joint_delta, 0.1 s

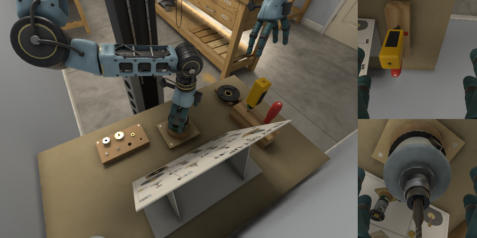R joints 29 36 -69 103 41 -82 -51, 358 -125 949, 0 0 -100, -37 93 0, 112, tips 19 -66 131, 19 66 131, -19 66 131, -19 -67 131. L joints 55 60 -74 128 53 -80 -31, 426 184 1122, 30 -5 -95, 15 99 0, 112, tips 19 66 131, 19 -66 131, -19 -66 131, -19 66 131. Torso joints 944. Base. Camera 631 -408 1442, -43 42 -80, 67 74 2

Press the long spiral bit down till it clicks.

R496497497488495511496500t500500500i500500501m500500500r500500500 L500499500498501500499500i500500500 B500500500
